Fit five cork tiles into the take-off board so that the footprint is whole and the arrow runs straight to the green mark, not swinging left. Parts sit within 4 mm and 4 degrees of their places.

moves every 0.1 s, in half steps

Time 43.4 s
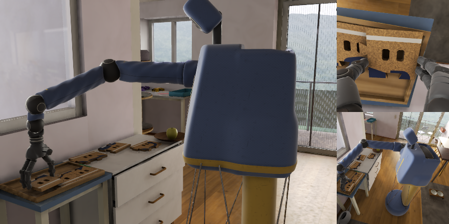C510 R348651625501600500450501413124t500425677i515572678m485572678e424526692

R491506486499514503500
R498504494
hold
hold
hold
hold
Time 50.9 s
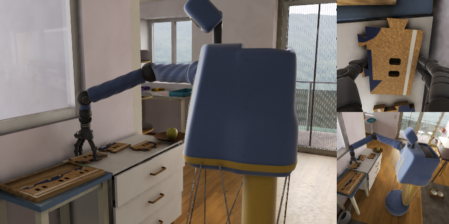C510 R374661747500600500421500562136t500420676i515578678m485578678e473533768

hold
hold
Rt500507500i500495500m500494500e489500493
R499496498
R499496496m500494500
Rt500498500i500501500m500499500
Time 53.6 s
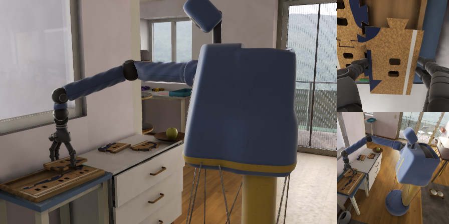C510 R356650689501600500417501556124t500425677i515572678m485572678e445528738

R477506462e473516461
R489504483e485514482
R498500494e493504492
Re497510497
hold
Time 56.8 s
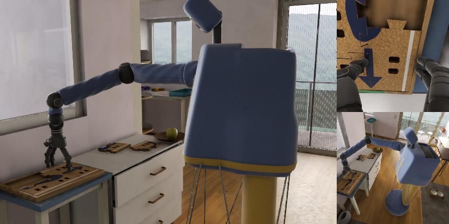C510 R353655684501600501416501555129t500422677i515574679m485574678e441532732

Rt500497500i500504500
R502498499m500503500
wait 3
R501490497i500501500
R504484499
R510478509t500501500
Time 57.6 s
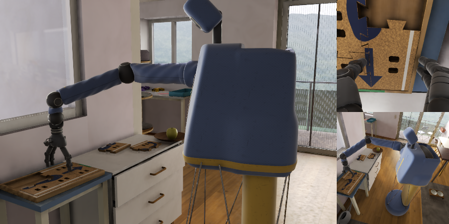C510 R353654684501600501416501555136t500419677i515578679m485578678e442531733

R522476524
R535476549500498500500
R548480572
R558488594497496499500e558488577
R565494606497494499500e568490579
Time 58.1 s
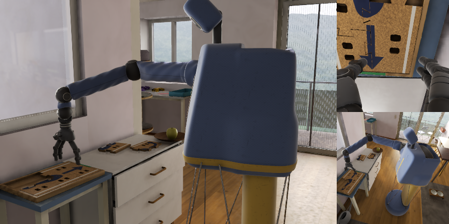C510 R363649699501600501415501553135t500420677i515578679m485578678e452528747

R566496616500494500500e573494582
R570498619e575498577
R563492619500496500500e578490573
R567502622e578502567
R563496624500494500500e579500563
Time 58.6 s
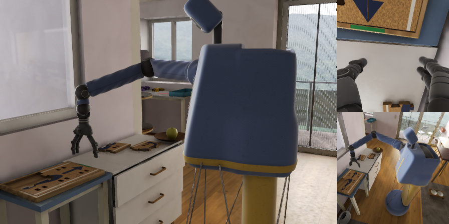C510 R379649730501600500413500549135t500420677i515578679m485578678e473525768

R561494625500494500500e579498558
R561498625500494500500e574500549
R559500625e572508546
R555496625500496500500e565500538
R555500627502496499500
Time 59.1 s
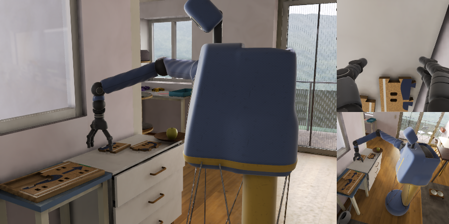C510 R395649763501600499411501545135t500420677i515578679m485578678e494524782

R554506623502494499500
R551508622
R545512609500496500500e533508515
R535510594
R523504568503496501500
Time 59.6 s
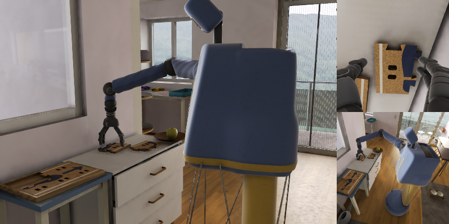C510 R406652793501600499409501542135t500420677i515578679m485578678e507525788

R517504545
R507500519
hold
R501496497
hold
hold
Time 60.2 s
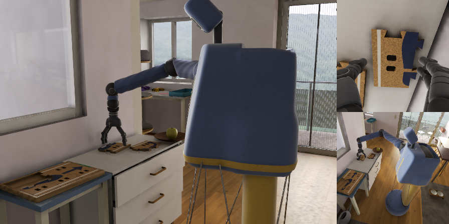C510 R408653800501600500409501541135t500420677i515578679m485578678e509526789

hold
hold
hold
R500494496
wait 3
R502508499
R501520502
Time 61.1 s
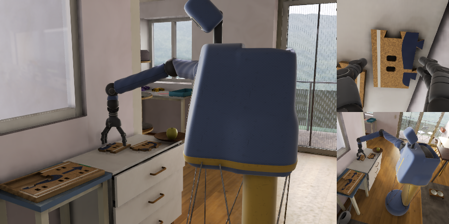C510 R408655800501600500409501541135t500420677i515578679m485578678e508526789

R501530502
R500528500
R502520499
R502506499
hold
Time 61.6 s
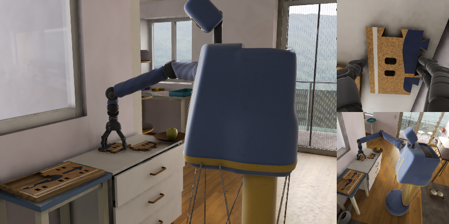C510 R408660800501600500409501541135t500420677i515578679m485578678e507529788

hold
R501498497
hold
hold
hold
R502496499t500504500i500497500m500496500
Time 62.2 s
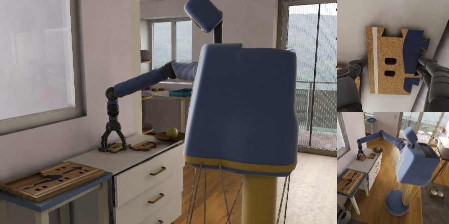C510 R408661800501600500409501541135t500420677i515578679m485578678e507530788

R502498499t500505500i500496500
R502498499m500496500
Rt500498500i500496500m500496500
Ri500501500m500501500
Rt500505502i500497501m500497501
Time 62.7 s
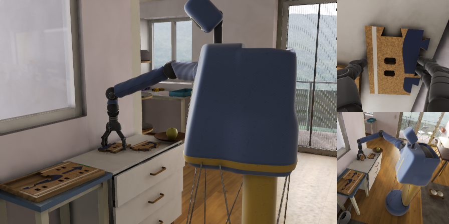C510 R408661801501600500409501541130t500422677i515574679m485574678e507530788

Rt500514502i500491501m500491501
Rt500519502i500486502m500486502
R501486497i500487501m500486501
R501476497t500517501i500487501
R501464497m500486501
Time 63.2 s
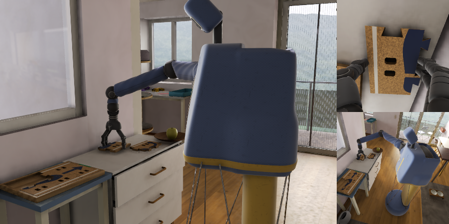C510 R408658800501600500409501541124t500425677i515572679m485572678e507529788

R502456495e500482500
R498454484500494500500e497478499
R494456466500484500500e492480496
R481464437500470500500e479482491
R473472414500456500500
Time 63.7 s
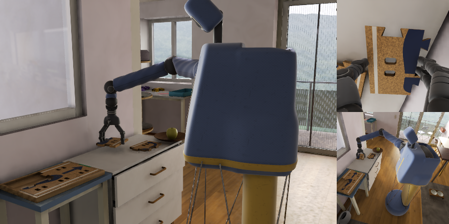C510 R405649791500600500403500526124t500425677i515572678m485572678e508523788

R462482391500444500500
R455488378500438500500e438486470
R450494371500434500500
R448494370500432500500
R446494366500430500500e416490452
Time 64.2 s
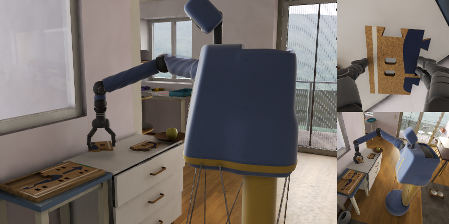C510 R393648760500600500405500468124t500425677i515572678m485572678e493519781

R445496369500430500500e414486447
R444494371500432500500e415486442
R443496370500432500500e412494436
R442494372498432501500e412492430
R441496375498432501500e415494427
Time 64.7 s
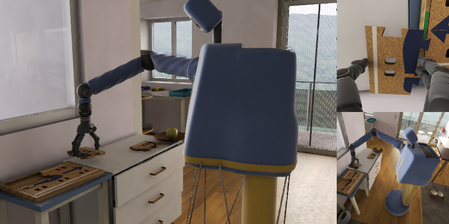C510 R379648731501600499437500423124t500425677i515572678m485572678e471515765

R438494374500430500500e414492419
R438494372501430502500e414492410
R437494376501432502500e419494408
R436494379501432502500e421494401
R433494378498432501500e422494392
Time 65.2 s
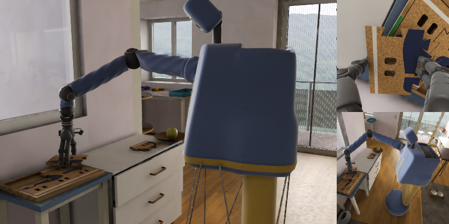C510 R361648696501600500501500400124t500425677i515572678m485572678e450511742

R431496376498430501500e426496387
R432498380501432502500e430500381
R430500381501432504500e435518381
R430502381501432502500e442532383
R432506385501434502500
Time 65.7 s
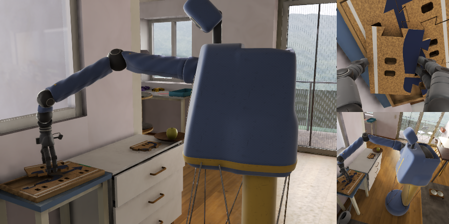C510 R342649665502600499559498419124t500425677i515572678m485572678e432512711

R435508398501440502500e454540383
R443508416499450503500e465544400
R459510441499464503500e476538424
R472506464501476504500e484528446
R489504483e491522471
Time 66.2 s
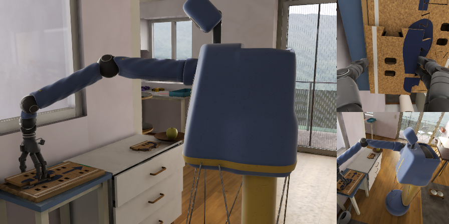C510 R330652648501600500584499445124t500425677i515572678m485572678e424520688

R497502492e496512482
hold
hold
hold
hold
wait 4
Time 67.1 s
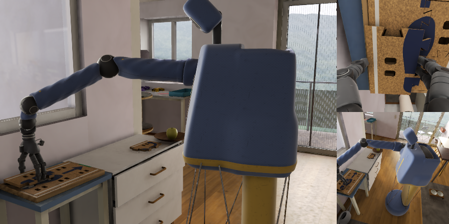C510 R330653648501600500583499445124t500425677i515572678m485572678e424520687

R504496499
R504498500
hold
hold
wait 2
R500500496498500501500
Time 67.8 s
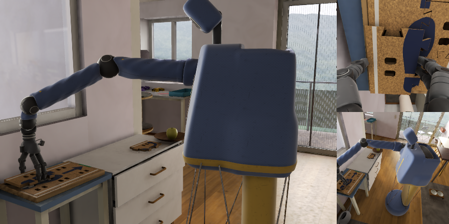C510 R330653649501600500583499445124t500425677i515572678m485572678e424520687

R498502494
R498504494
R499502496
R501502497
R502502499
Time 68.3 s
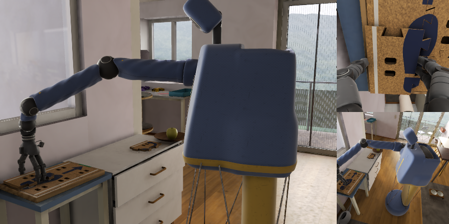C510 R330655648501600499583499445124t500425677i515572678m485572678e424522687

hold
hold
hold
hold
R503498497t500514502i500489502m500489502
Rt500506501i500495501m500495501
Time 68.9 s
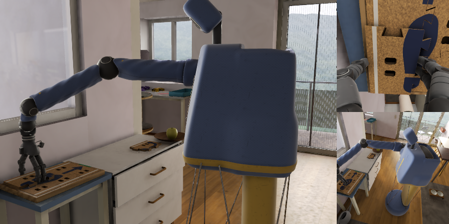C510 R330655648501600499583499445125t500425677i515572678m485572678e423522687

Rt500499500i500501500m500501500
Rt500498500i500502500m500502500
Rt500497500i500503500m500503500
Rt500497500i500504500m500504500
Rt500497500
Ri500503500
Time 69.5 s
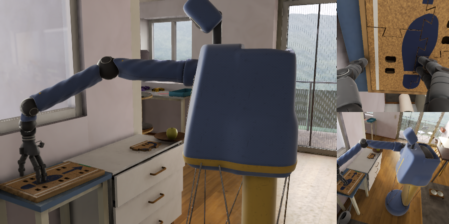C510 R330655648501600499583499445134t500420677i515577678m485577678e423522687

hold
Ri500502500
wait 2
Ri500499500
hold
R502488499
R502476499i500499500
R508452493
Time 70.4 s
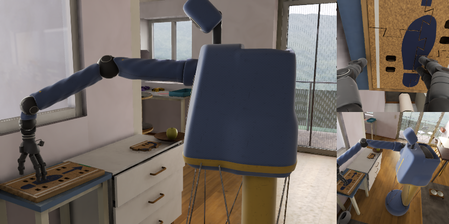C510 R330652648500600499583499445135t500420677i515578678m485577678e424521687

R519432487
R533414479
R545406471
R550408467
R550418467
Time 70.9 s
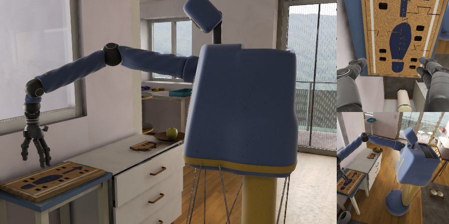C510 R339630642499600499583500445135t500420677i515578678m485578678e428505695

R543436471m500501500e511456507
R530456478
R518478485
hold
hold
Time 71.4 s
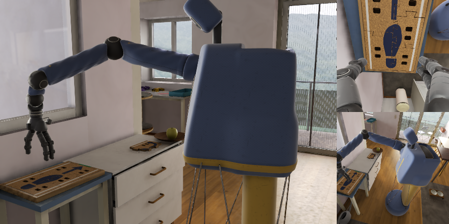C510 R344623638500600499583500445136t500420677i515578678m485578678e430497697

R502498499
hold
hold
hold
hold
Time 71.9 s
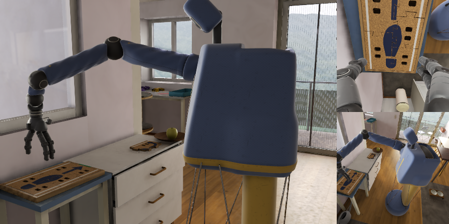C510 R344623638500600499583499445136t500420677i515578678m485578678e430497697

hold
hold
hold
hold
hold
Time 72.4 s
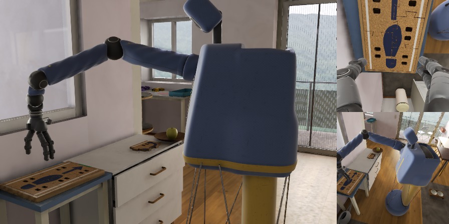C510 R344623638500600499583499445136t500420677i515578678m485578678e430497697

done
